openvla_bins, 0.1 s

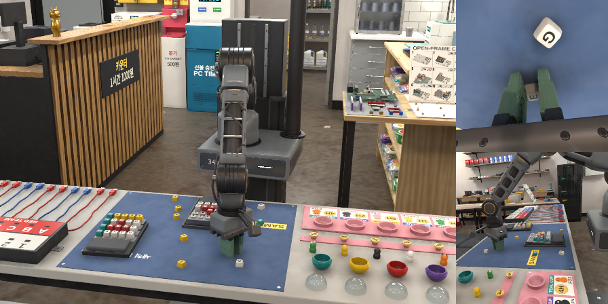R 8 242 1303, -1 95 31, -74 20 -64, 17. Base. Camera 651, 0 -95 -31

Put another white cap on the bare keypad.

128 127 128 129 128 127 37 128 128 128
